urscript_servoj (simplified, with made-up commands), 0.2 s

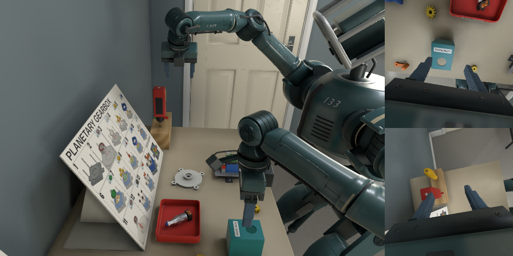R joints 132 8 -128 58 -64 111 -55, 526 -198 285, -5 -50 -87, -100 8 1, 70. L joints 97 62 -83 116 -81 101 -137, 395 267 111, -1 0 -100, -19 -98 0, 74. Torso joints 314. Base. Camera 577 743 576, -9 -88 -47, -100 9 3
right: servoj([2.3113, 0.1479, -2.2289, 1.0086, -1.1143, 1.9445, -0.9580])
right: rq_move(93)
left: servoj([1.6925, 1.0907, -1.4445, 2.0204, -1.4070, 1.7612, -2.3846])
left: rq_move(83)
set_torso([0.314])
set_base([0.000, 0.000, 0.0000])

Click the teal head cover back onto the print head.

left: servoj([1.6610, 1.1346, -1.4589, 2.0203, -1.4514, 1.7334, -2.3672])
